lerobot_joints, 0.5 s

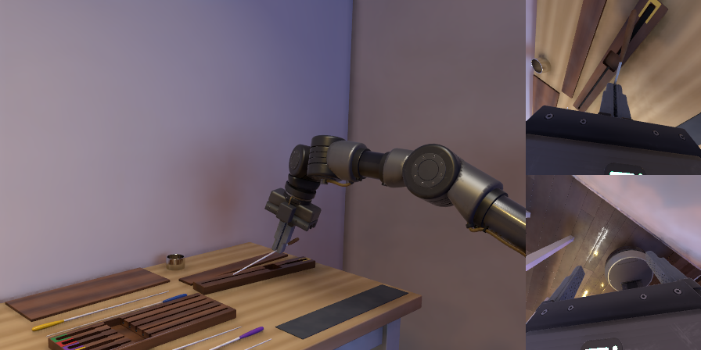R joints 133 -17 -131 75 -44 53 -172, 532 61 32, 0 0 -100, 0 -100 0, 110. L joints -54 144 -45 36 32 60 -46, 566 777 82, 15 30 -94, -44 -83 -34, 2. Torso joints 489. Camera -728 793 462, 99 2 -17, 2 -100 1
{"right_j1.pos": 133.1, "right_j2.pos": -16.6, "right_j3.pos": -131.1, "right_j4.pos": 74.7, "right_j5.pos": -44.5, "right_j6.pos": 52.9, "right_j7.pos": -172.0, "right_grip.pos": 100, "left_j1.pos": -53.9, "left_j2.pos": 144.3, "left_j3.pos": -45.3, "left_j4.pos": 36.1, "left_j5.pos": 31.6, "left_j6.pos": 60.5, "left_j7.pos": -46.2, "left_grip.pos": 2, "t1.pos": 489.1}

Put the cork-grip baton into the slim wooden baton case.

{"right_j1.pos": 133.1, "right_j2.pos": -16.7, "right_j3.pos": -131.1, "right_j4.pos": 74.6, "right_j5.pos": -44.5, "right_j6.pos": 53.0, "right_j7.pos": -172.1, "right_grip.pos": 100, "left_j1.pos": -57.9, "left_j2.pos": 139.0, "left_j3.pos": -40.6, "left_j4.pos": 28.0, "left_j5.pos": 38.7, "left_j6.pos": 56.7, "left_j7.pos": -60.4, "left_grip.pos": 0, "t1.pos": 489.1}
